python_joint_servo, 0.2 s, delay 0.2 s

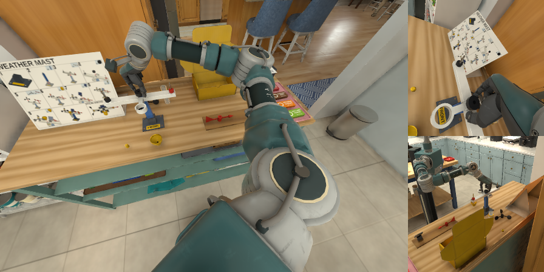R joints 86 51 -76 95 70 -68 30, 631 -177 199, 0 1 -100, 97 26 0, 24, tips 15 15 125, 15 64 127, 6 44 65, -10 42 58, -21 40 53. Torso joints 722. Base. Head -44 56. Camera 107 -53 561, 40 -38 -83, -69 -73 0
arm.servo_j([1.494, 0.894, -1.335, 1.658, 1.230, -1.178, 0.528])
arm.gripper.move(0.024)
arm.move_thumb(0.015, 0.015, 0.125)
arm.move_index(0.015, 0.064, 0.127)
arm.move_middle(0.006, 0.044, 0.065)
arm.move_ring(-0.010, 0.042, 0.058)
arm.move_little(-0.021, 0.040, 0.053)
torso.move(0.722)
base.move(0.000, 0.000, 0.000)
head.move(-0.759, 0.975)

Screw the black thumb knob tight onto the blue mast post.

arm.servo_j([1.491, 0.903, -1.335, 1.680, 1.209, -1.182, 0.568])
arm.gripper.move(0.002)
arm.move_thumb(0.015, 0.022, 0.125)
arm.move_index(0.016, 0.059, 0.126)
arm.move_middle(0.006, 0.043, 0.075)
arm.move_ring(-0.010, 0.040, 0.066)
arm.move_little(-0.021, 0.039, 0.060)
head.move(-0.757, 0.975)
